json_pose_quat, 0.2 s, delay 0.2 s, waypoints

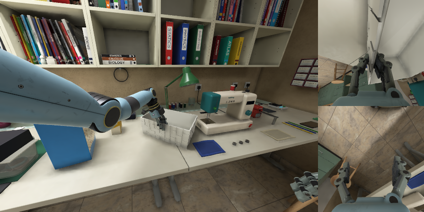R 514 -241 122, -1 0 -100, 0 100 0, 104. L 648 316 95, 19 -34 -92, 98 8 17, 5. Head 32 21. Camera 153 49 454, 80 49 -35, 52 -85 0
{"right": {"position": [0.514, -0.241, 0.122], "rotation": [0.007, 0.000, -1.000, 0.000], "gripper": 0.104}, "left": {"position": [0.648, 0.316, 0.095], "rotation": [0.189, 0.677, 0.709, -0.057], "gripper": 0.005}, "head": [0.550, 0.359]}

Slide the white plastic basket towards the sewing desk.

{"right": {"rotation": [0.000, 0.000, -1.000, 0.000]}, "left": {"position": [0.658, 0.321, 0.095], "rotation": [0.187, 0.693, 0.694, -0.057], "gripper": 0.000}}
